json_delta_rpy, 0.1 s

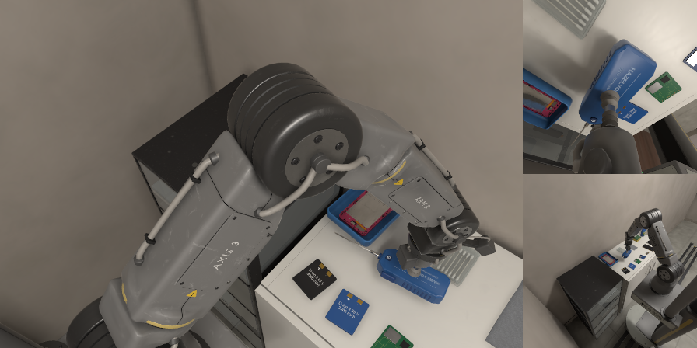R 494 -182 880, 0 0 -100, -60 -80 0, 0. Base. Camera 94 -228 1611, 41 45 -79, 68 -73 -6

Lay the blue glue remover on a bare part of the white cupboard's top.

{"arm": {"position": {"x": -0.4, "y": 0.6, "z": -7.7}}}
